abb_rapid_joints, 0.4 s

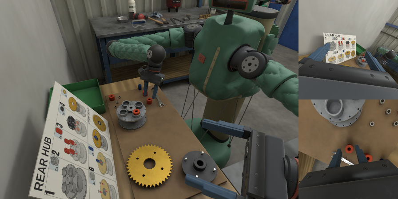R joints 80 29 -72 132 -105 99 68, 557 44 67, 26 16 -95, 51 -86 0, 42. L joints 25 80 1 102 -37 51 -42, 715 552 345, 59 -80 -7, -79 -60 12, 110. Torso joints 513. Camera 882 674 616, -35 -69 -63, -89 47 -1
T_ROB_R: MoveAbsJ [80.4,28.6,-71.7,131.5,-104.8,99.4,67.7], vmax, fine, tool0;
T_ROB_R: g_MoveTo 42.0;
T_ROB_L: MoveAbsJ [25.3,80.1,1.4,101.7,-36.7,50.5,-41.7], vmax, fine, tool0;
T_ROB_L: g_MoveTo 110.0;
Set_torso [512.7];

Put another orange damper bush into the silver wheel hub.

T_ROB_R: MoveAbsJ [79.8,28.7,-72.2,131.6,-105.8,99.0,67.6], vmax, fine, tool0;
T_ROB_L: MoveAbsJ [25.4,80.1,1.3,101.7,-36.7,50.5,-41.6], vmax, fine, tool0;
